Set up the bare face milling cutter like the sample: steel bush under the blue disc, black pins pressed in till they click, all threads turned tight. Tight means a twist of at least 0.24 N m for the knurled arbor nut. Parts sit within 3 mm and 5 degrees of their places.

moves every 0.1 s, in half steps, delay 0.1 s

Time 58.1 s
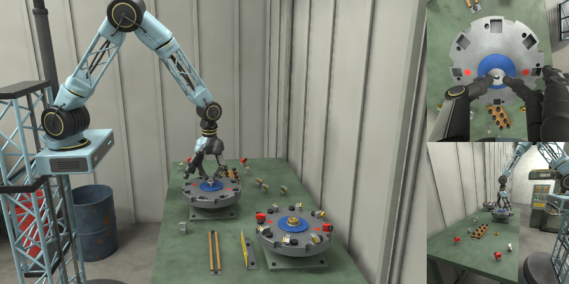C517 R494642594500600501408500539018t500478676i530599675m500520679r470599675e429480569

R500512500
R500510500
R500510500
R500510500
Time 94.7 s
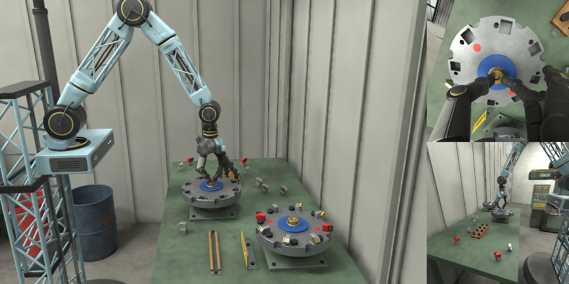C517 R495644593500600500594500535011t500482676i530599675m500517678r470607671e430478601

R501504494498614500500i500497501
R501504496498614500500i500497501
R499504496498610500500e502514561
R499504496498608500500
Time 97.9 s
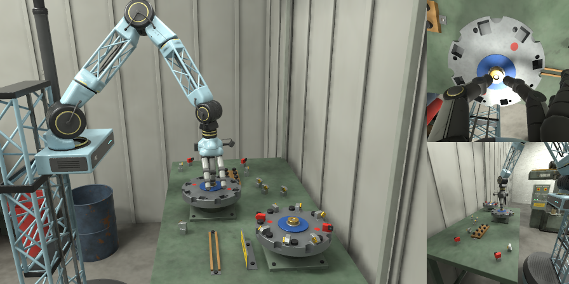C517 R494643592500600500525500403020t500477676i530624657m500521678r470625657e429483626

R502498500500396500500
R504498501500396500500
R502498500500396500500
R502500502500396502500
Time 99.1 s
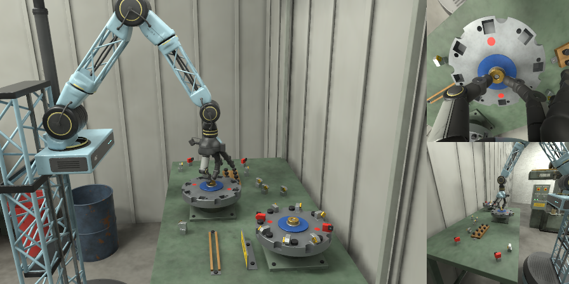C517 R495643594500600500543500590020t500477676i530624657m500521678r470625657e430478593

R498500502500390500500
R496500501502392500500
R496500497502396502500e500504456
R496500497500396502500
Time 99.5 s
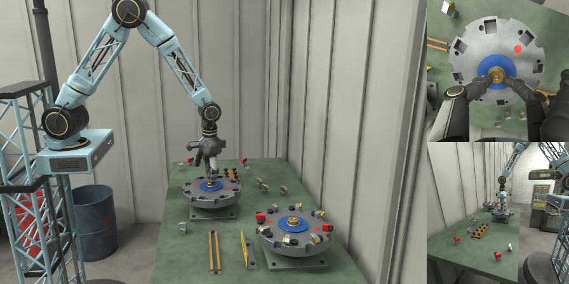C517 R495643594500600500464500593020t500477676i530624657m500521678r470625657e429478582

R498500502500396502500
R498500500502396502500
R498500498502396502500
R498500498502410500500
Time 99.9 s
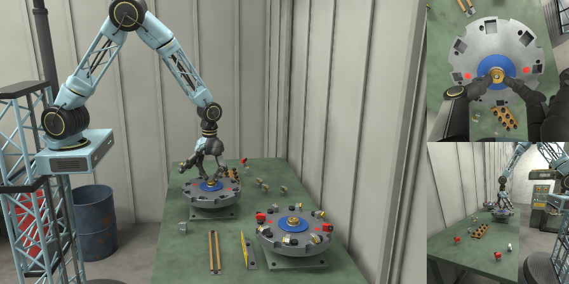C517 R494643594499600500408500539020t500477676i530624657m500521678r470625657e430480573

R498500500502432500500
R498504498500460500500t500504500m500497500
R500508498t500505500m500496500
R500506502500498500500m500496500
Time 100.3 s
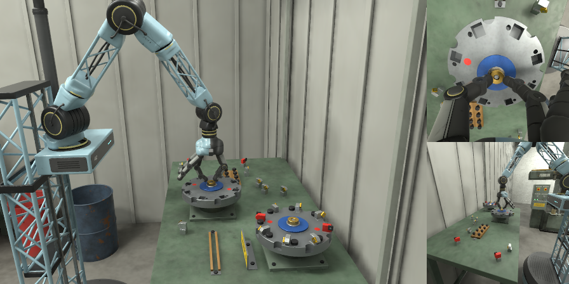C517 R494643594500600500400500496018t500478676i530624657m500520678r470625657e430481564

Rt500505500m500496500
Rm500496500
Rt500505500m500501500
Rt500505500m500501500
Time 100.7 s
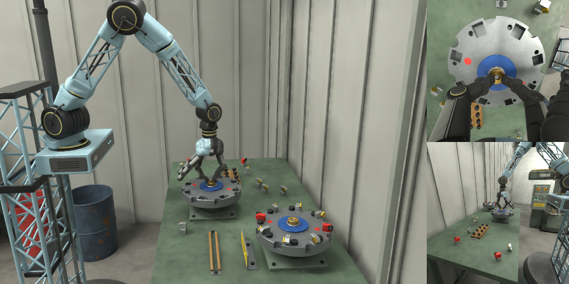C517 R494643594500600500400500496012t500482676i530624657m500517678r470625657e430482564

R498504500500518500500t500506498i500499501m500491497r500498501
R498504500500542500500t500512494i500495504m500478491r500494505
R498504502500568500500t500519490i500493506m500468484r500493506
R500504502500592500500t500520490i500492506m500468484r500492506
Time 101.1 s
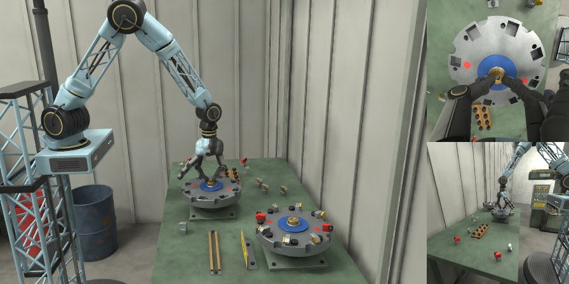C517 R494643594501600500403501524012t500482676i530621660m500517678r470620661e430481568

R500504502500604500500t500521490i500492506m500468484r500492506
R502504500500608500500i500492506r500492506e502492557
R502504500500610500500i500492505r500492505
R502504500500612500500i500492505r500492505
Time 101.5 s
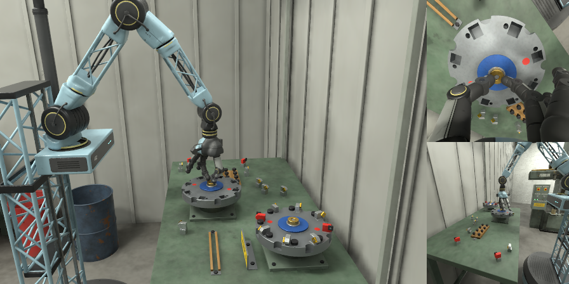C517 R494643594500600500440500580011t500482676i530612666m500517678r470612667e430479577

R502504500498612498500i500492505r500492505
R502504498498614498500i500492505r500492505
R502504498500614498500i500492504r500492504
R503504496500614500500i500492504r500493503
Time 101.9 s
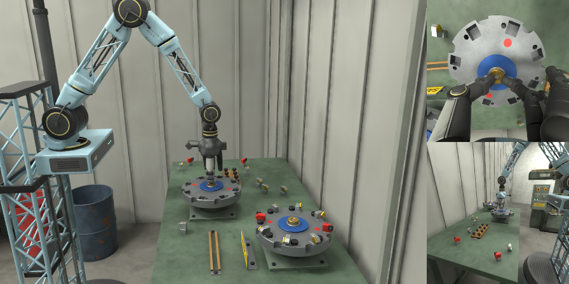C517 R495644594500600500519500598011t500482676i530603672m500517678r470602673e430478587

R503504496498612500500i500493503r500495502e504504561
R503504496498614500500r500496502
R503504496498614498500
R503504494498614498500
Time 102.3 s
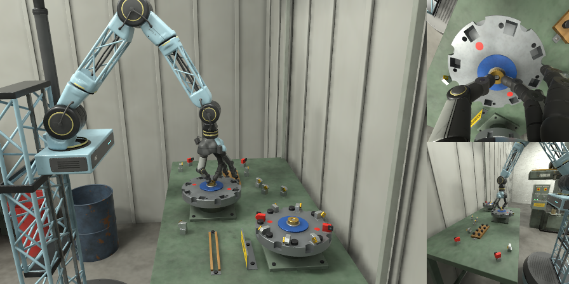C517 R495644593500600500590500543011t500482676i530595676m500517678r470595676e430478601

R503504494498614500500
R501504494500614500500
R501504496500614500500e502512561
R502500502500472500500
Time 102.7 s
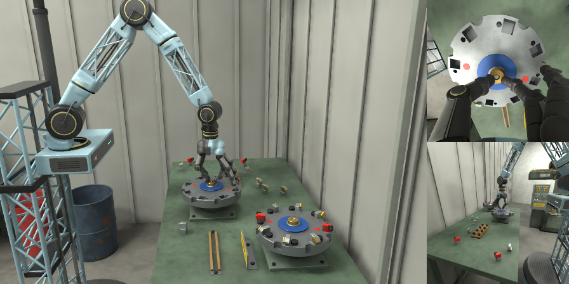C517 R495644592499600501596501473012t500482676i530595676m500517678r470594676e430479608

hold
hold
hold
hold
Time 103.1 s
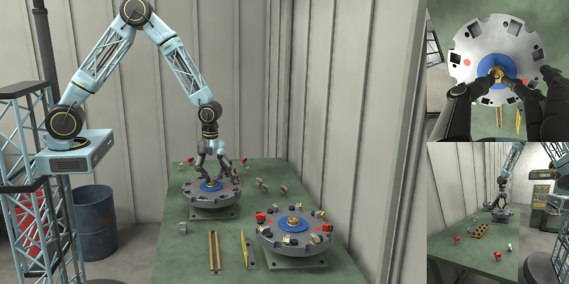C517 R495644592499600500600501495012t500482676i530595676m500517678r470594677e430479608

R500502502500506500500t500525488m500463480r500501499
R500504502500512500500t500531483m500455472
R500504502500514500500t500532483m500454471r500501500
R500504502502514500500m500453470
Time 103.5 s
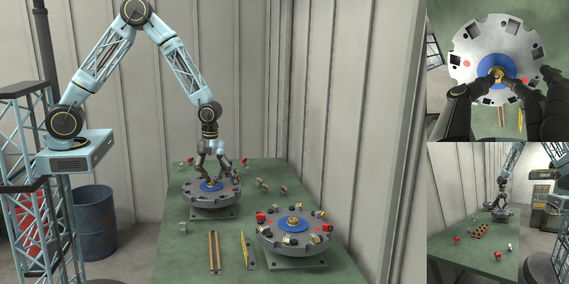C517 R495644592499600500599501489012t500482676i530595676m500517678r470595676e430480609

R500504502502514500500
R499504504500514500500r500499500
R499504504500512500500
R501504504500510500500
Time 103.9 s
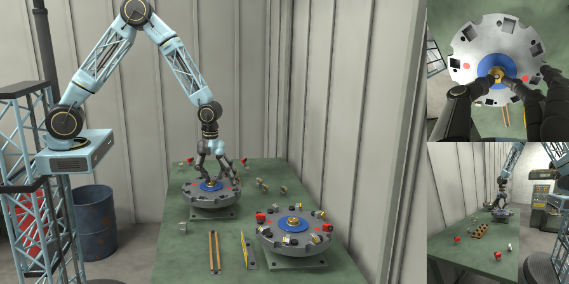C517 R495644592499600500598501482012t500482676i530595676m500517678r470594676e430480610

R502504502500508500500
R500504502502508500500
R500504502502508500500
R500504502500508500500
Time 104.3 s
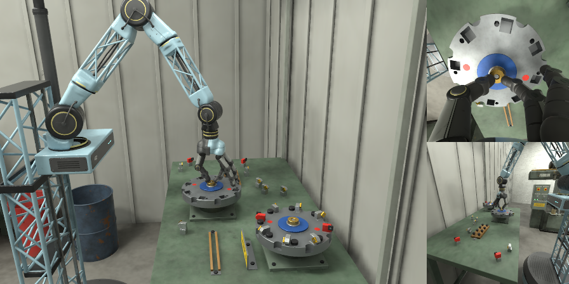C517 R495644592499600500598501478011t500482676i530595676m500517678r470595676e430480610

R500504502500508500500
R500504502500508500500
R500504502500508500500
R500504502500508500500
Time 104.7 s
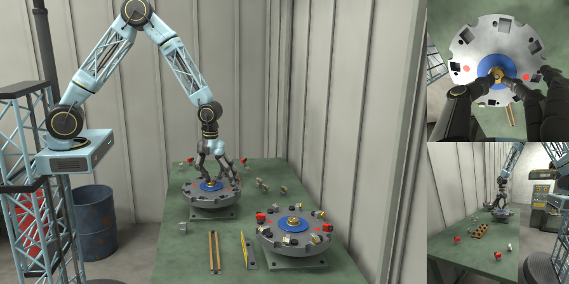C517 R495644592499600500597501475011t500482676i530595676m500517678r470595676e430480611

R500504500502508500500
R500504500502508500500
R500504500500508500500
R500504502500508500500
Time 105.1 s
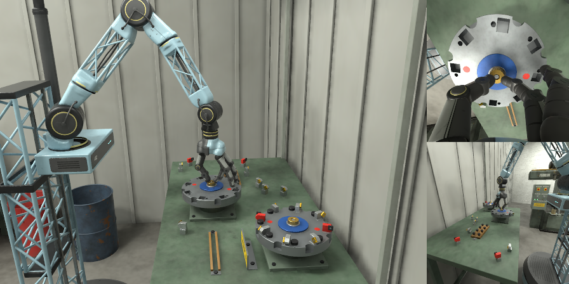C517 R495644592499600500596501473011t500482676i530595676m500517678r470595676e430480610

R500504502500508500500
R500504500500510500500
hold
R500504500500508500500
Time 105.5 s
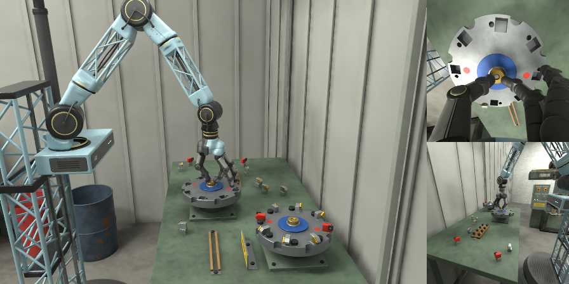C517 R495644592499600500595501469011t500482676i530595676m500517678r470595676e430480611

R500504500502508500500
R500504500502508500500
R500504502500510500500
hold
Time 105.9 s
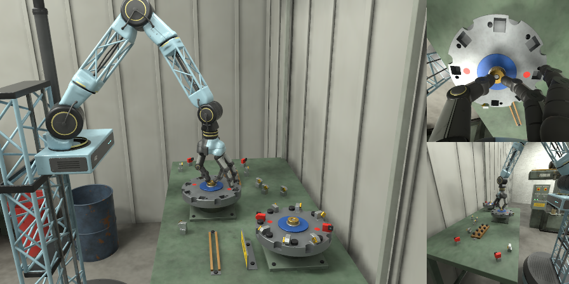C517 R495644592499600501594501466011t500482676i530595676m500517678r470595676e430480611

R500504502500508500500
R500504500500510500500
R500504500500510500500
hold
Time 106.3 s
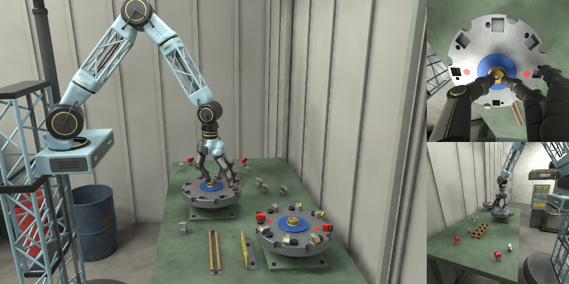C517 R495644592499600500593501463011t500482676i530595676m500517678r470595676e430480612

R500504500502510500500
hold
R500504500500510500500
R500504502500510500500
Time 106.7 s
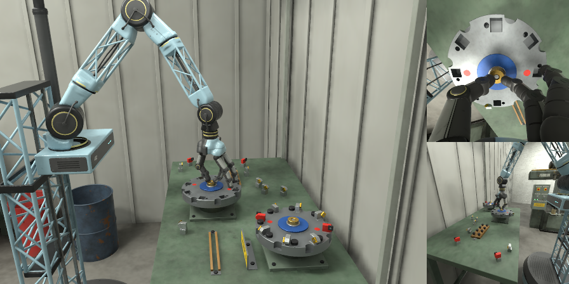C517 R495644592499600501592501460011t500482676i530595676m500517678r470595676e430480612

R500500500500498500500
hold
hold
hold
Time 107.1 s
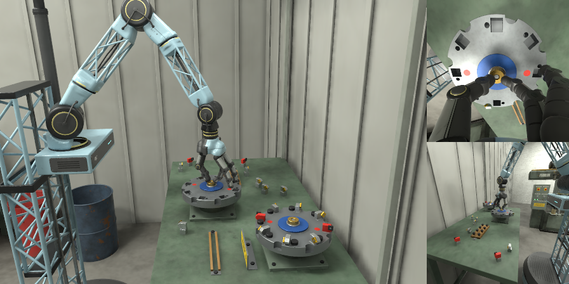C517 R495644592499600500592501461011t500482676i530595676m500517678r470595676e430480612

hold
R500498500t500529485i500503499m500457474r500503499
Rt500516492i500514493m500474487r500514493
Rt500501498i500519490m500496497r500519489
Rt500495500i500522486m500504500r500521487
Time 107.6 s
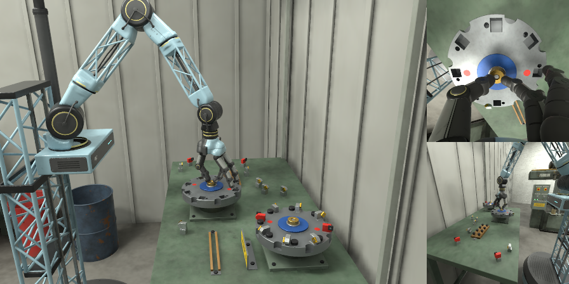C517 R495644592499600500592501461011t500482676i530603672m500517678r470602673e430480612

Rt500495500i500518487m500505500r500518487
Rt500494501m500505501r500512490
R500496500t500497500m500502500
R500488500t500499500
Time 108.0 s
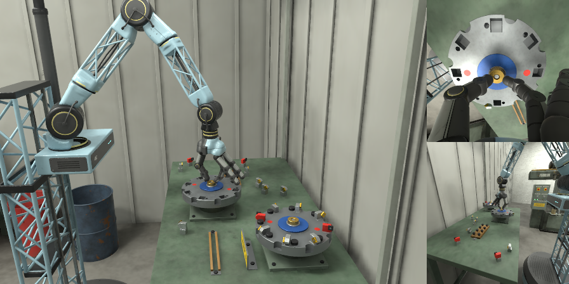C517 R495644592499600500592501461020t500477676i530624658m500521678r470623659e430480612

R498480498
R490476486500498500500
R480478469500498498500
R465490445499496496500
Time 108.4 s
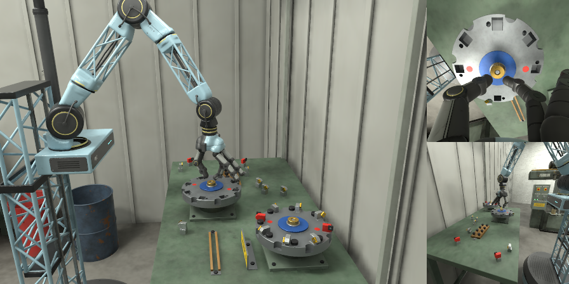C517 R494640590500600500592501462020t500477676i530624657m500521678r470625657e427478611

R449504427499492496500t500498500m500503500
R441518413499490496500t500494500m500506500
R440524407497492494500t500491500m500509500
R438534407497492494500t500492500m500508500e503498446
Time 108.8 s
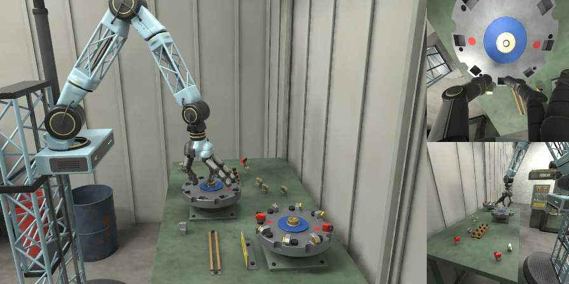C517 R483641574503600499594497467027t500474676i530624657m500524678r470625656e423474601

R439540411499492494500e514508454
R448546420499492494500e523516449
R455550429497492495500e524520439
R465550447e525522435
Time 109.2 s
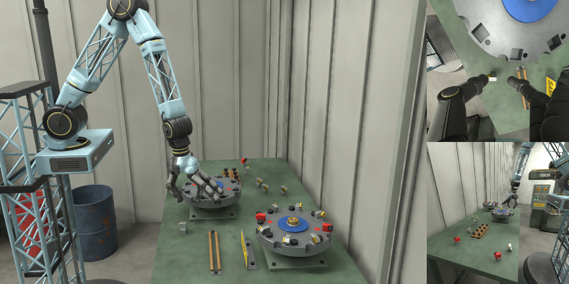C517 R471650555508600498596492473040t500467676i530624657m500531678r470625656e426475589

R478548469498498498500e523524438
R490536486500498498500
R496524497
R500512500
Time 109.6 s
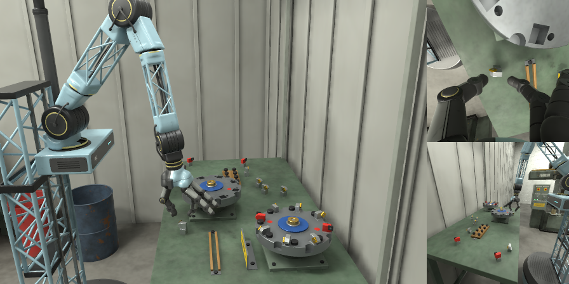C517 R467659549509600498596490475040t500467676i530624657m500531678r470625656e430480576

hold
hold
R500500500
R498512498
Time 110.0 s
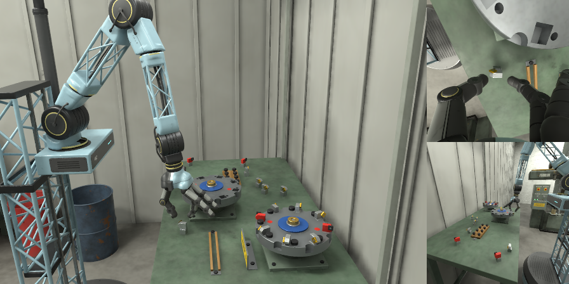C517 R467660549510600498596490475040t500467676i530624657m500531678r470625656e431481574

R497524494498502500500
R497532494
R497534495t500502500m500499500
R498530498t500505500m500496500
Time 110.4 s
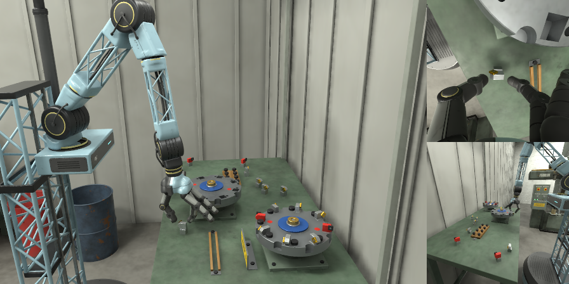C517 R466666548510599497596490474040t500467676i530624657m500531678r470625656e434484569

R500524498
R500514500t500505500m500496500
R500506500t500505500m500496500
R500502500t500505500m500496500
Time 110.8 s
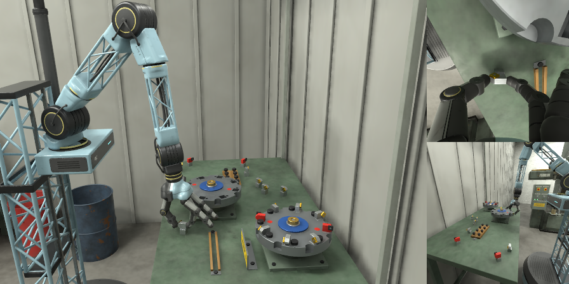C517 R466670548510599497596490474031t500472676i530624657m500527678r470625656e436488563

Rt500504499m500494499r500499501
Rt500512496i500497503m500480493r500497503
Rt500519492i500493506m500467486r500494505
R500498500t500521491i500491507m500465484r500492506
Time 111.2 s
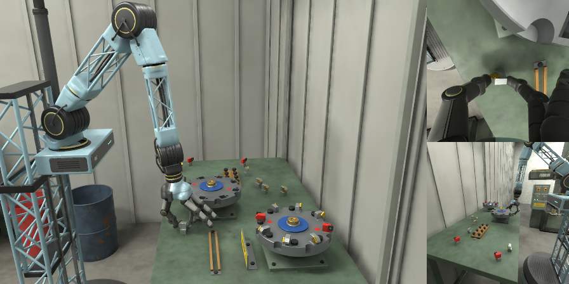C517 R466670548510599497596490474028t500475676i530623659m500526678r470623658e436488562

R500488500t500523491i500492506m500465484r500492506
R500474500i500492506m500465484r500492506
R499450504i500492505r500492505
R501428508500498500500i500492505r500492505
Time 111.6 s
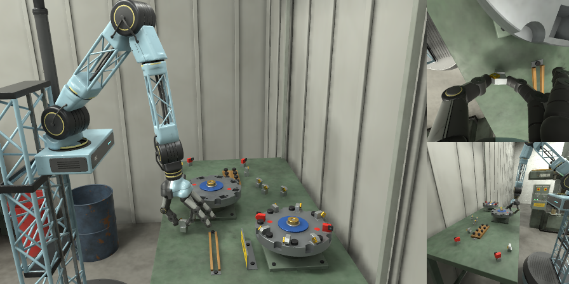C517 R466667548510599497596490474026t500475675i530613667m500525677r470613665e435486565

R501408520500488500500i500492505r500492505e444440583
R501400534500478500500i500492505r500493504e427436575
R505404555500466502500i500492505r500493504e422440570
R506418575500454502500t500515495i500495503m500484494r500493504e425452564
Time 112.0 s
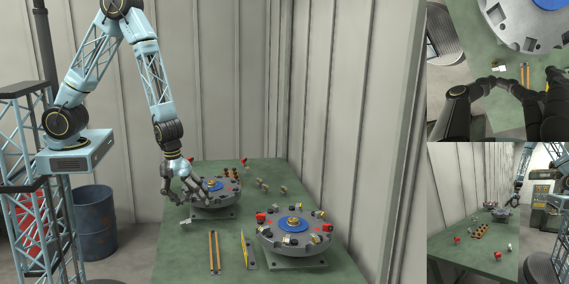C517 R467647554511599499598489485000t500487672i530603673m500504670r470604671e423473580

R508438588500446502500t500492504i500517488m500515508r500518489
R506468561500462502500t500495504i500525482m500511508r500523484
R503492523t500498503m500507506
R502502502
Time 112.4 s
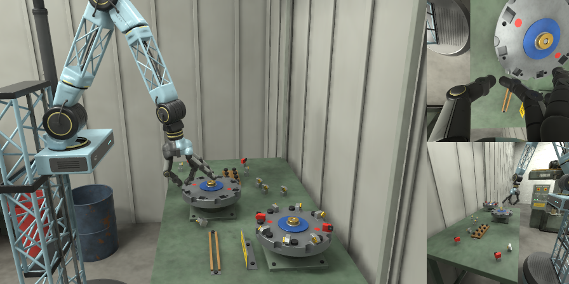C517 R468636568510599501598490515008t500483675i530618662m500514677r470620661e410465591

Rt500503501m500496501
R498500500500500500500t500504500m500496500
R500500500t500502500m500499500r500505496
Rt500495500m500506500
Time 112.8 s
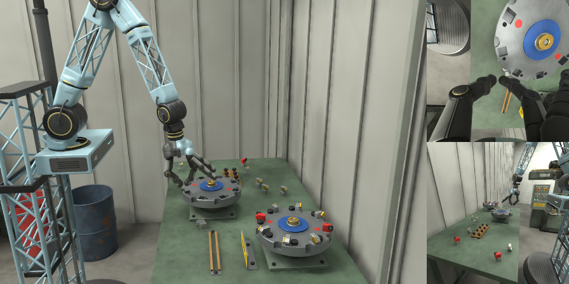C517 R468636568510600501598490515002t500486676i530624657m500511678r470619662e410465591

Rt500491500m500510500
Rt500488500m500512500r500504496
Rt500487500m500512500
Rt500488500m500511500
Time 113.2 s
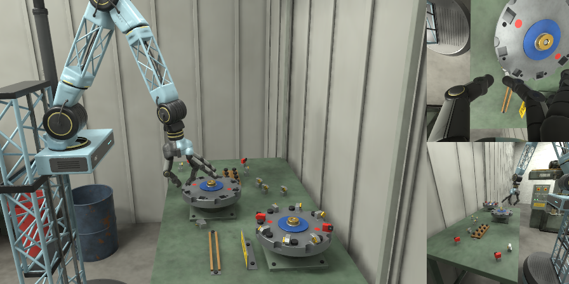C517 R468636568510600501598490515021t500477676i530624657m500521678r470622659e410465591

Rt500491500m500508500r500504496
hold
hold
hold
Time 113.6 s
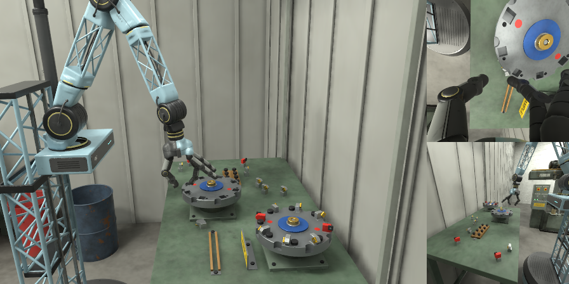C517 R468636568510600501598490515040t500467676i530624657m500531678r470622660e410465591

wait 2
R498488498
R497474494
R492458473500500502500
R485450447499500506500
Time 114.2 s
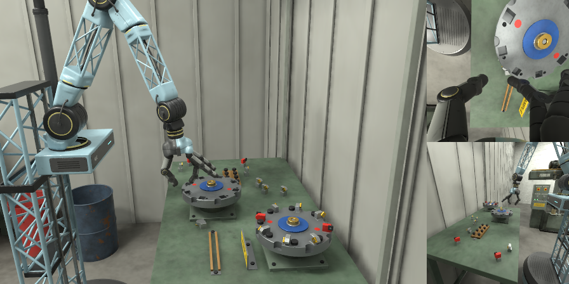C517 R468632567510600501598490516041t500467676i530624657m500531678r470622660e405463591

R480448425499500510500
R477454416498500512500
R480468425499500510500
R486482442499500508500
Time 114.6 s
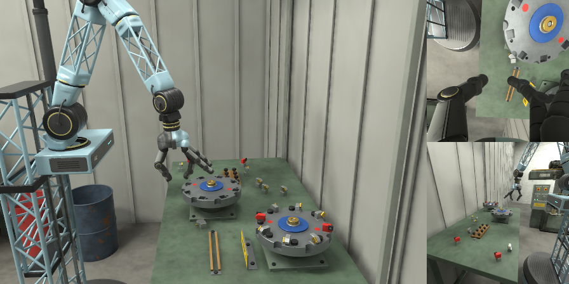C517 R464623553504600501599496516041t500467676i530624657m500531678r470622660e400461589

R491496464
R496502481
R499504494
hold
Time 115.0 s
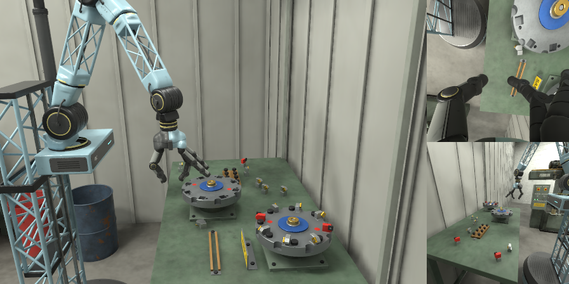C517 R461621544501600500599499516041t500467676i530624657m500531678r470622660e401461586

R500500500
hold
R500498500t500502500m500498500r500503497
R502492500500504502500t500503499m500496499
R502488502498510500500t500508498i500495504m500488497r500500499
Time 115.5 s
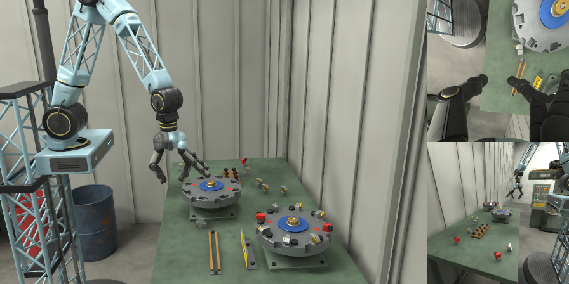C517 R461621544501600500599499516041t500467676i530624657m500531678r470622660e401461586

R508490503496526499500t500501500i500501500m500499500r500503497
R512496504494544499500t500505499i500497502m500493498r500502498
R522506505492560499500t500498501i500502498m500505502r500505496e527510540
R523512507490570501500
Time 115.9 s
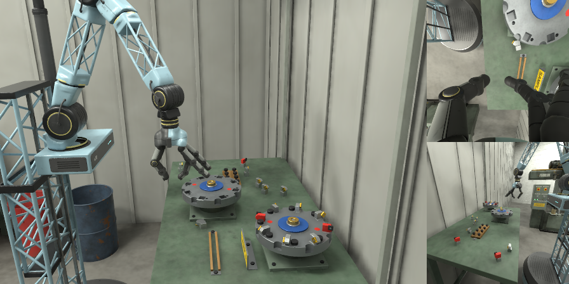C517 R463619544500600497600499496030t500471675i530623658m500525677r470619662e401461589

R525518509490576503500i500503498
R527520508490578503500r500504496
R527524506489580505500m500501500
R529524508491580505500r500503497
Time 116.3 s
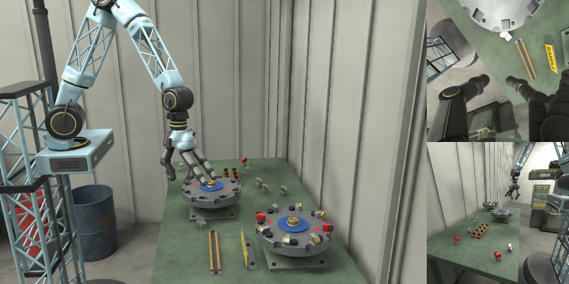C517 R468623546496600491583498444035t500470676i530625656m500528678r470622659e411466600

R529528508491582507500r500504496
R529530506493582509500e579566559
R529532506495582509500e580572549
R529534506497582510500r500505496e576572535
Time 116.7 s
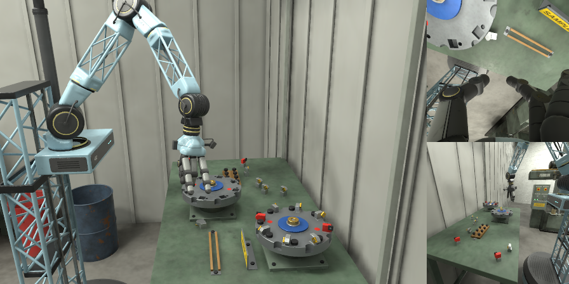C517 R474629547484598491535497406035t500470676i530625657m500529678r470622660e427478613

R528536504497582510500
R528538502499580510500r500503497
R528540504503580510500
R528544502505582509500
